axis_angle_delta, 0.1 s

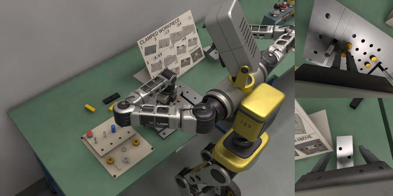R 432 -428 56, 50 -1 -87, -2 -100 0, 93. L 319 112 51, 0 0 -100, 18 -98 0, 17. Base. Camera -303 875 1185, 48 -48 -74, -71 -71 1

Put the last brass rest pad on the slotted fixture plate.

right position: 0.0 0.0 0.0
left position: 0.0 0.0 -0.1; gripper: 3.0
base: 0.0 0.0 0.0
